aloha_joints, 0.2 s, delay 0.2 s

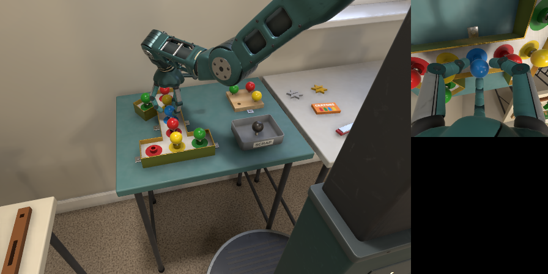R joints -36 34 56 -29 -81 -107, 493 264 79, -15 10 -98, -80 57 18, 44, tips 0 -30 153, 26 15 152, -26 15 153. Torso joints 724. Base. Camera -258 323 637, 71 -18 -68, -25 -97 -1
[-0.625, 0.591, 0.975, -0.498, -1.411, -1.859, 0.29, 0.000, -0.030, 0.153, 0.026, 0.015, 0.152, -0.026, 0.015, 0.153, 0.724, 0.000, 0.000, 0.000]

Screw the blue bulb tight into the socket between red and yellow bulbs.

[-0.594, 0.521, 1.090, -0.233, -1.139, -2.667, 0.29, 0.000, -0.030, 0.152, 0.026, 0.015, 0.152, -0.026, 0.015, 0.153, 0.724, 0.000, 0.000, 0.000]
